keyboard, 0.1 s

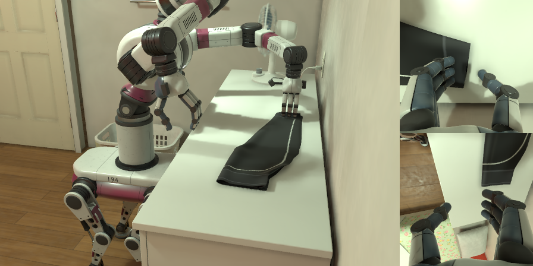R -53 424 1054, 23 97 -5, 94 -24 -23, 59, tips 0 -40 145, 23 38 147, 0 38 147, -23 38 147. L 374 576 1569, 1 100 3, 26 -3 97, 45, tips 0 32 145, 23 -31 147, 0 -30 147, -23 -31 147. Camera 1400, 0 40 92, 100 0 0

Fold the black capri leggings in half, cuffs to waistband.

L> x1
